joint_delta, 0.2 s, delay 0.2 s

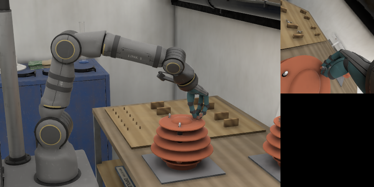R joints 18 6 -2 98 28 49 -50, 504 -78 169, -1 0 -100, 95 30 -1, 6, tips 11 28 104, 20 45 105, 6 49 106. Torso joints 472. Base. Camera -31 -1295 628, 26 92 -28, 96 -28 -1

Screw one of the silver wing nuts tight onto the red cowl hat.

R469468500540408426687494t502516494i499496499m499490495 B500500500
